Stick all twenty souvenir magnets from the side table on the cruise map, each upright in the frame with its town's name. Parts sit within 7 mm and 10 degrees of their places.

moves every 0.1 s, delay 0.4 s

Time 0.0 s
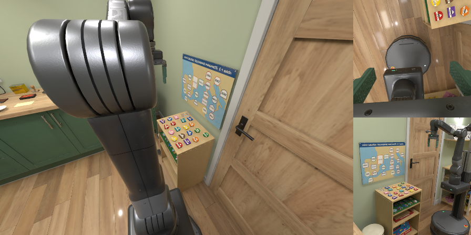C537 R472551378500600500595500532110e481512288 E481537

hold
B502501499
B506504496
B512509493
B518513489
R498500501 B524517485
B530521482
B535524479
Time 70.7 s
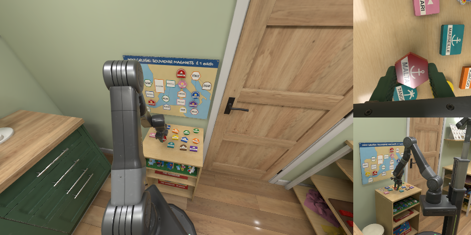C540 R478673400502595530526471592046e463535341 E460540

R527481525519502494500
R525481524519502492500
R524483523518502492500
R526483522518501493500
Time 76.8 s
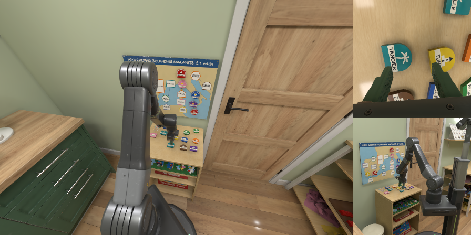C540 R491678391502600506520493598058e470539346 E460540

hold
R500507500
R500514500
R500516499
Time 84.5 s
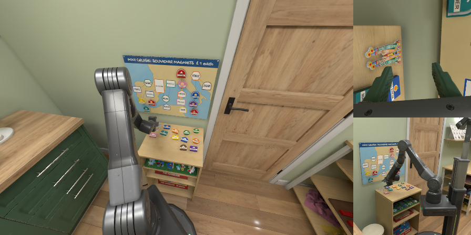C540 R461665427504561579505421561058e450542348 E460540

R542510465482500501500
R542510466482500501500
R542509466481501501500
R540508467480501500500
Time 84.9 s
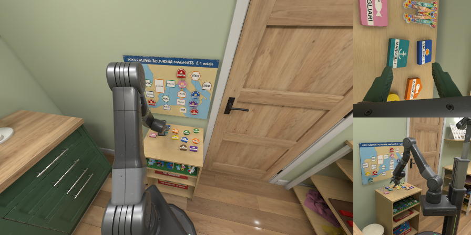C540 R482672410502583556506444583058e463538344 E460540

R537507468480501500500
R533506470481501500500
R529506472481501501500
R522506476483500501500
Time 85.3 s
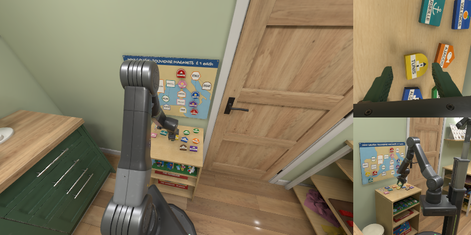C540 R497675398501594534507466594058e474537342 E460540

R517506481487500500500
R510504488492500500500
hold
hold
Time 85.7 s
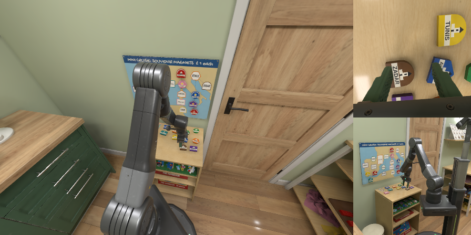C540 R511678385500600505508495600058e482540344 E460540

hold
hold
R499507500
R499515500
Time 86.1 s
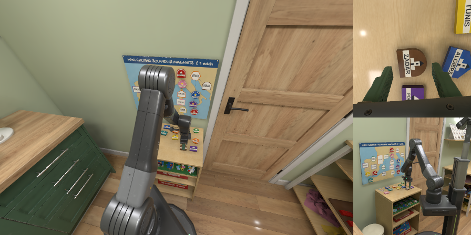C540 R513679384500600500508500600058e484541345 E460540

R499516499
R500512499
hold
hold
R499499500
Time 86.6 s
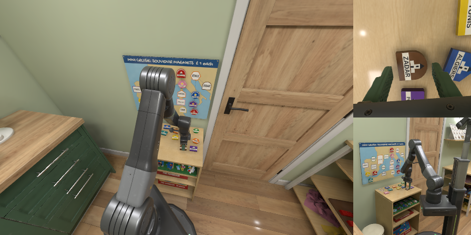C540 R512684384500600500508500600058e485544348 E460540

R499500499500500499460
R500500499500500500460
R500499499500501500460
hold
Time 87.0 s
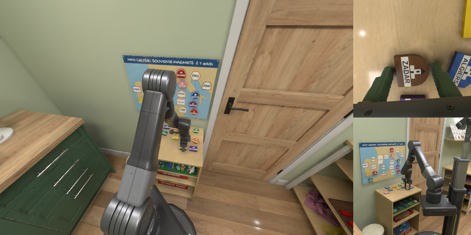C540 R512686384500600500508500600058e485545349 E460540

R499499499500500500460
R499499499500500500490
R500499499500500500490
R500499500500500500490
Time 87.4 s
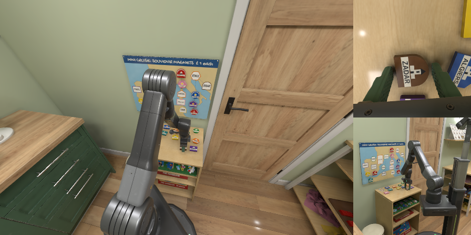C540 R512686384500600500509500600047e485545349 E460540

hold
hold
hold
hold
hold
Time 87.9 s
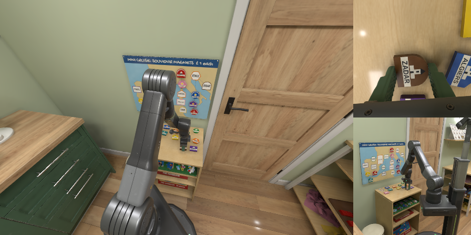C540 R512686384500600500509500600046e485545349 E460540

R499491499505500498500
R499481500510501496500
R497472506514502495500
R495467515517502494500
R494462522518502494500
R495458526519502495500
R500454528519501495500
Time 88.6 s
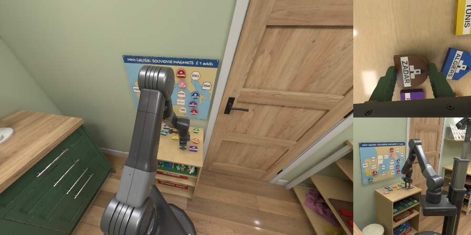C540 R512679385505599512510487599046e482539343 E460540

R505452528520501496500
R509451528520501497500
R511451527520501498500
R512455525520501498500
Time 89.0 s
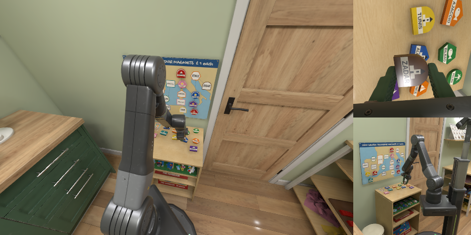C540 R511661396513591538510460591046e477529332 E460540

R513458523520501497500
R513456524519501496500
R515452525519502496500
R520450524520502496500
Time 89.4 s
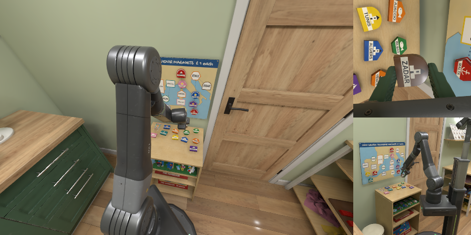C540 R515641408517576563510435576046e476524323 E460540

R525450522520501496500
R531451520520499497500
R535454517520498498500
R537456515520498498500
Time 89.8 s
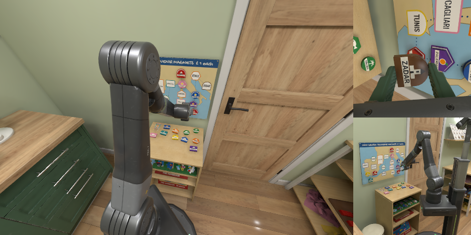C540 R522622419522554581507416554046e476521318 E460540

R538457514520498498500
R537459516520498497500
R534463517519499497500
R522477517517499498500
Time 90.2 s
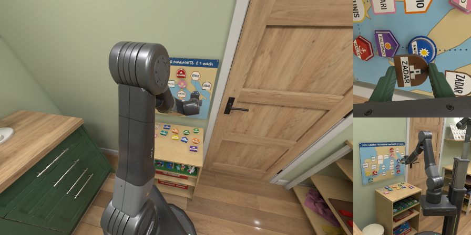C540 R536602427522528594503404528046e483523318 E460540

R509492515513499499510
R502500509507499499507
hold
hold
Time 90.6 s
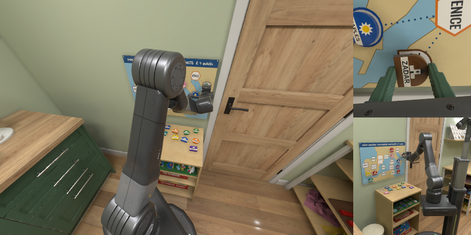C540 R550587434520501598500400501046e492528324 E460540

R499499498
hold
hold
hold
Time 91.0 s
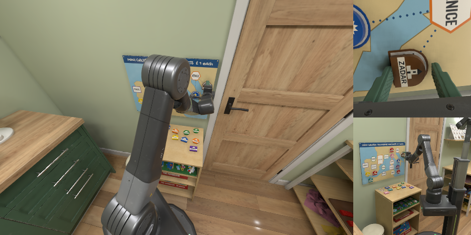C540 R551587437519495598499400495057e493530327 E460540

hold
R499499501497500501500
R500499503494500501500
hold
R500499501498500500500
R500501502
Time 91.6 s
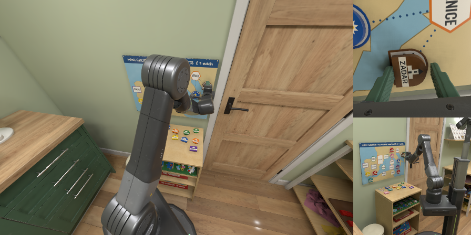C540 R551587437519498598500400498054e493530326 E460540

R500501503500500500508
hold
R499500500
hold
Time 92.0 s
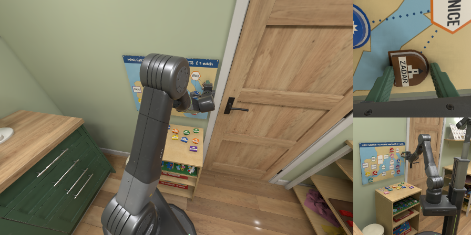C540 R551587438519501598500400501054e493530326 E460540

hold
hold
R498499490497504500500
R496501482494508500500
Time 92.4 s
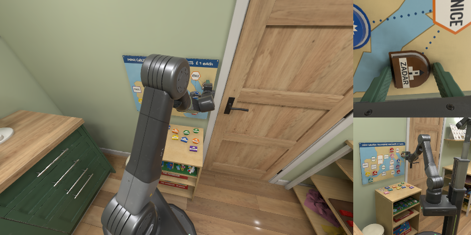C540 R551588439519501598500400501062e493530327 E460540

R490509478490510501500
R486523478486511502491
R484534478483510504500
R483540477482507505500
R484544477482504506500
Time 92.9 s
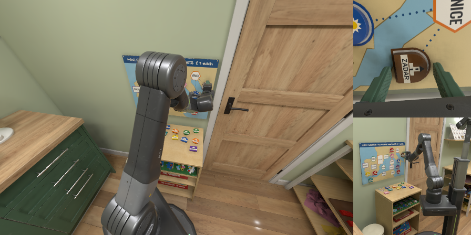C540 R549590433528509596501400509062e488526322 E460540

R485545477481502506500
R489545477481499505500
R492543478481497504500
R495541478481497505500
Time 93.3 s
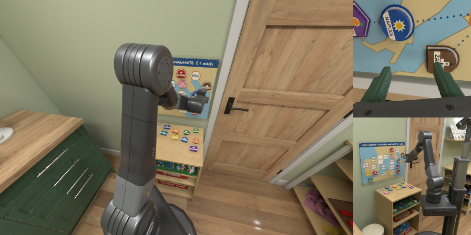C540 R543606423536535587510406533053e481522318 E460540

R496538479481498505500
R497538478481498504500
R496540478480498504500
R495543477480499504500
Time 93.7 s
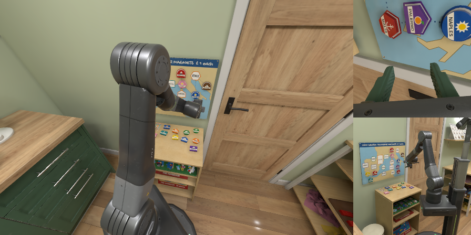C540 R539623415532557576514418555053e482523319 E460540

R494544476481499505500
R493545474482498506500
R492543474482498506500
R492542473482498507500
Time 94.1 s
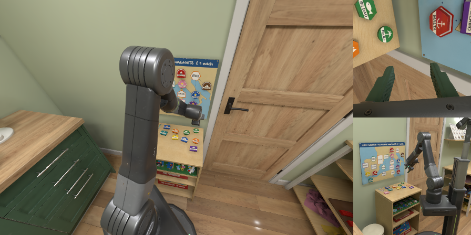C540 R538640406525578557517438577053e485526325 E460540

R492540474482498508500
R493537474482497508500
R493533475482497508500
R493526478484497507500
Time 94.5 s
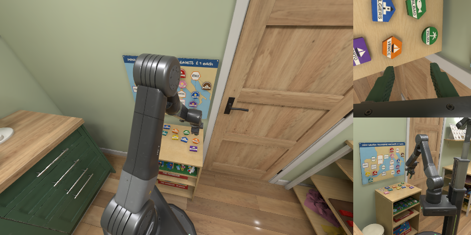C540 R535662394515594531519466592053e489533333 E460540

R494520482487498506500
R496510489493499504500
hold
R500499499
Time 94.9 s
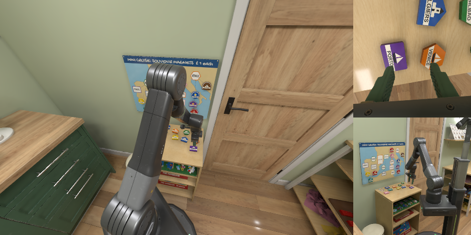C540 R532676383503600506517493598053e494541341 E460540

hold
hold
hold
R499500500
